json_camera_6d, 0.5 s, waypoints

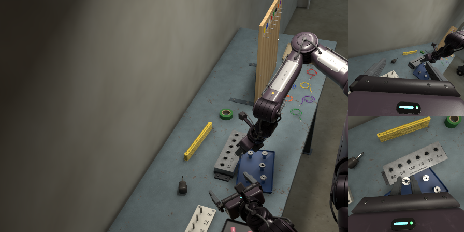R 260 134 1819, -30 48 82, 69 -49 54, 23. L 169 211 1424, -31 -35 89, 88 -45 14, 110. Camera 1354, -6 -78 -62
{"right": {"position": [0.260, 0.134, 1.819], "rotation": [-0.658, -0.731, 0.183, 0.690, -0.486, 0.537], "gripper": 0.023}, "left": {"position": [0.169, 0.211, 1.424], "rotation": [-0.348, -0.826, -0.443, 0.885, -0.446, 0.135], "gripper": 0.110}}

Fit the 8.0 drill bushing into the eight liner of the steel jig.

{"right": {"position": [0.206, 0.160, 1.815], "rotation": [-0.712, -0.690, 0.133, 0.615, -0.521, 0.592], "gripper": 0.012}, "left": {"position": [0.169, 0.212, 1.424], "rotation": [-0.347, -0.826, -0.443, 0.885, -0.445, 0.135], "gripper": 0.110}}
